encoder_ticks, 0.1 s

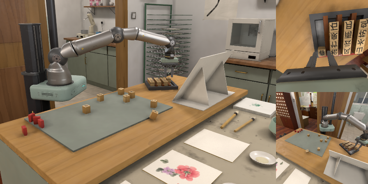R joints -22 65 11 41 -10 75 -81, 686 310 65, 0 0 -100, -94 -35 0, 35. Torso joints 511. Base. Camera 835 -1341 468, -21 93 -30, 98 22 1
1798,2782,2173,2509,1930,2906,1125,35,511,0,0,2048

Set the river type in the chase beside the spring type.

1814,2743,2167,2550,1939,2903,1161,35,511,0,0,2048
